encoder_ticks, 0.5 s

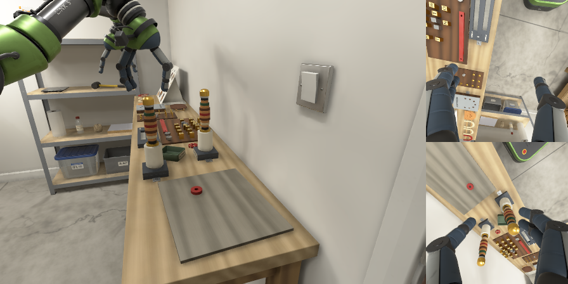R joints -40 35 91 -37 -105 -119, 569 110 300, 5 10 -99, -81 58 2, 74, tips 0 -46 145, 12 45 146, -12 45 146. L joints 43 76 10 -29 -115 -48, 534 708 297, 0 0 -100, -100 0 0, 126, tips 0 75 145, 12 -74 147, -12 -74 147. Torso joints 780. Base. Camera 475 -524 383, 37 85 -36, 92 -40 0
1596,2441,3088,1622,852,692,74,0,-46,145,12,45,146,-12,45,146,2536,2908,2167,1721,743,1498,126,0,75,145,12,-74,147,-12,-74,147,780,0,0,2048

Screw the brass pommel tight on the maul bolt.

1674,2341,3265,1769,938,488,75,0,-46,145,12,46,146,-12,45,146,2536,2902,2179,1719,738,1494,126,0,75,145,12,-74,147,-12,-74,147,780,0,0,2048
